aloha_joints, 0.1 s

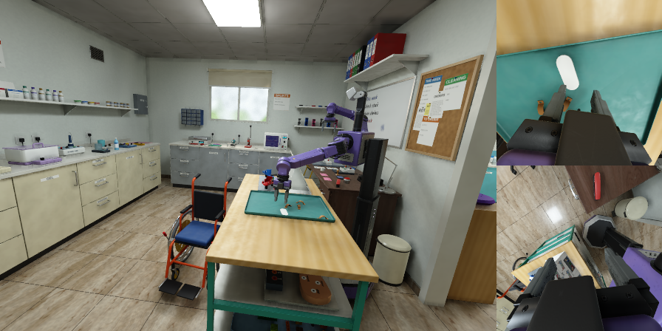R joints 156 52 64 112 90 128 -100, 360 -200 461, 0 0 -100, -94 -35 0, 94. L joints 91 113 68 64 -56 -84 83, 159 786 73, 0 0 -100, 94 33 0, 49. Torso joints 823. Base. Camera -486 1751 523, 68 -70 -22, -71 -70 5
[1.589, 1.981, 1.189, 1.122, -0.984, -1.474, 1.451, 0.52, 2.716, 0.902, 1.121, 1.959, 1.567, 2.238, -1.739, 1.00, 0.823, 0.000, 0.000, 0.000]

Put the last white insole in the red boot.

[1.598, 1.991, 1.113, 1.018, -0.933, -1.422, 1.703, 0.52, 2.716, 0.902, 1.120, 1.958, 1.566, 2.238, -1.740, 1.00, 0.823, 0.000, 0.000, 0.000]
